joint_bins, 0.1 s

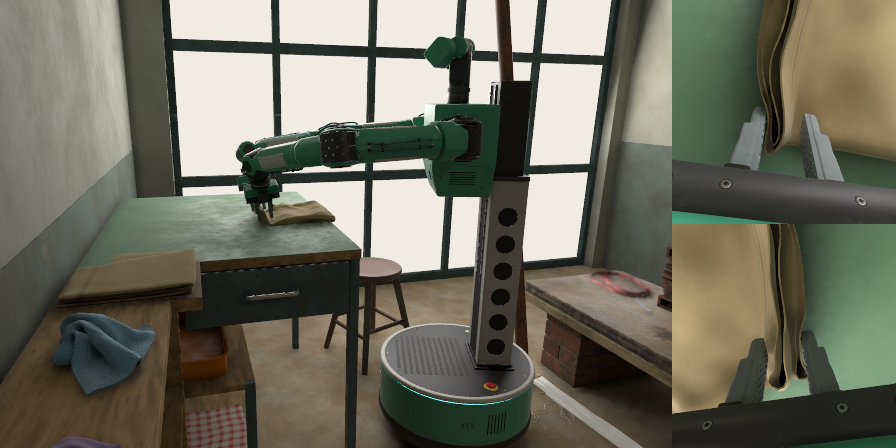R joints 86 -1 -97 28 114 -88 -81, 754 -7 835, -25 26 -93, 93 34 -15, 30. L joints 89 31 -100 74 -70 66 -31, 702 123 837, -3 -37 -93, -93 -33 16, 30. Torso joints 552. Base. Camera 348 1745 1225, 7 -97 -25, -100 -7 1

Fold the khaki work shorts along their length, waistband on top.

128 129 129 129 127 131 127 70 129 128 127 128 125 126 128 69 128 128 128 128
